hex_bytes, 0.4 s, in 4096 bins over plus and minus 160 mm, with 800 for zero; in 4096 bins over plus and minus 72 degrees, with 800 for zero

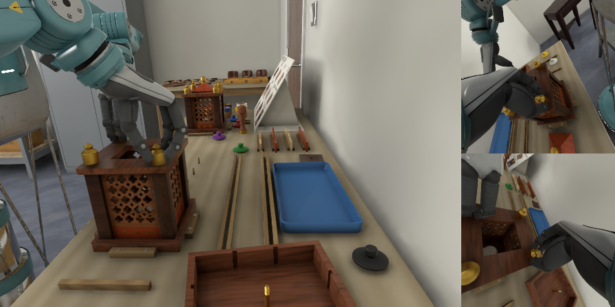R -127 154 453, 0 100 1, 80 -1 59, 15, tips 11 33 123, 24 63 125, 5 63 125. L -230 156 575, -1 100 0, -28 0 96, 16, tips 15 -32 124, 24 -63 125, 6 -63 125. Base. Camera 1153, -2 34 94, 100 5 0

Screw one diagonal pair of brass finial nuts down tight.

7F87FE7F38048007A3F8E76B69189B81C8A08337FE8C485D8007F77F880180078CD727EE97389981874184080274B853800800800
